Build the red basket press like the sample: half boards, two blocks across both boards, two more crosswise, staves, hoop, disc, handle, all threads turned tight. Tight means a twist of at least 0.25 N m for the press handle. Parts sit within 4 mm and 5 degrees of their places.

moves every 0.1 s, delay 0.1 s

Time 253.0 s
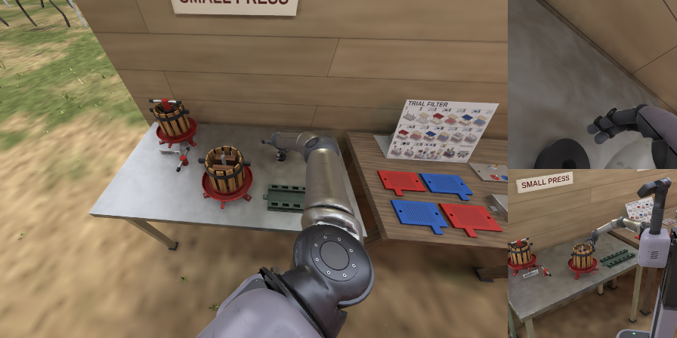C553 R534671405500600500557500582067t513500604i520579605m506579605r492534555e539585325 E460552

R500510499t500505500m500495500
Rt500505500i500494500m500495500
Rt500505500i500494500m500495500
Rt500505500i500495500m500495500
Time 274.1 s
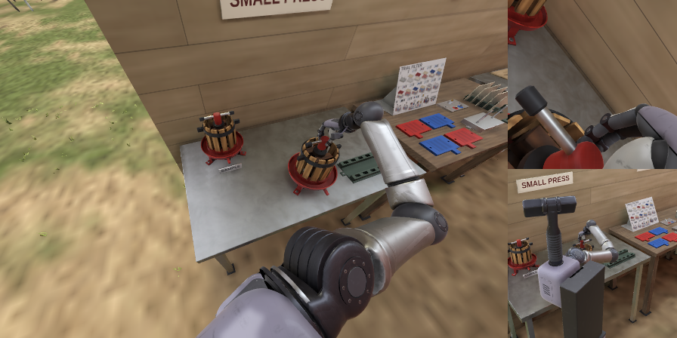C553 R566614373502600501466500594026t515519604i521557605m506558605r492536546e586593281 E460552

R499499500500538500500e501498499
R500499500500553500500
R500499500500557500500
R500499500500558500500e495489520
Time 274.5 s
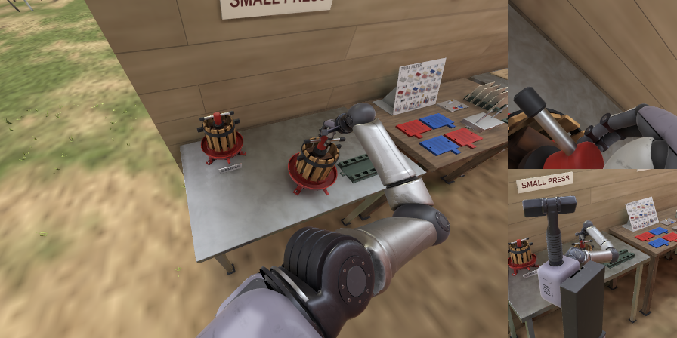C553 R566614373502600500501500600026t514519604i521557605m506558605r492536546e587592281 E460552

R500500500501555499500t501522494i497488497m499490497
R500499500501538499500t500508498i499496499m500497499
R500499500501520500500t500499500i500501500m500501500
R500499499t500498500i501502500m501502500
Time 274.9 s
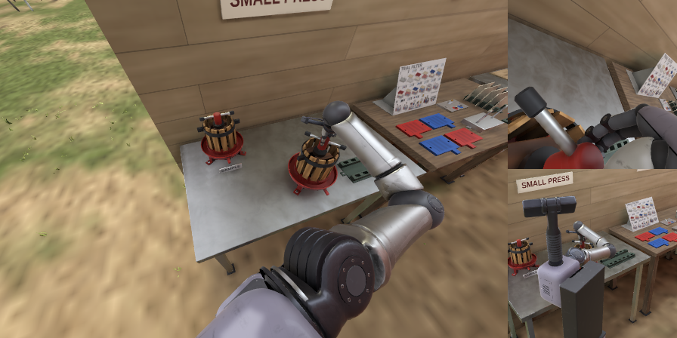C553 R566614373502600499560500580027t514518605i521557606m505558605r492536546e585588288 E460552

Rt501498500i500504500m500503500
R499498499t501497500i500504500m500504500
R499495500t500493500i500508500m500508500r500499504
R498490500t499495500i499506500m500506500r500498506
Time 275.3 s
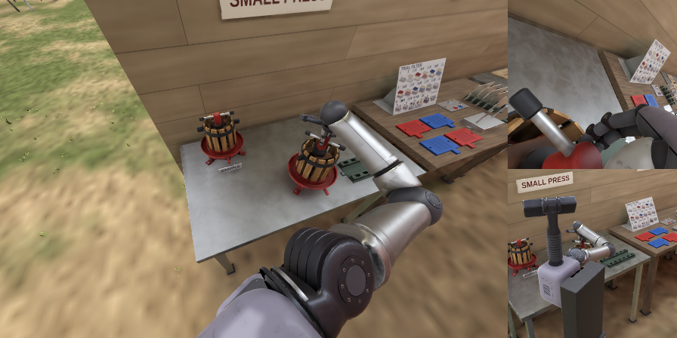C553 R566614373502600499565500576034t514515605i521561606m506561605r492536546e584587289 E460552

R499485499t499498500r500498507
R499483499
R499484499t499501500r500500503
R498489500
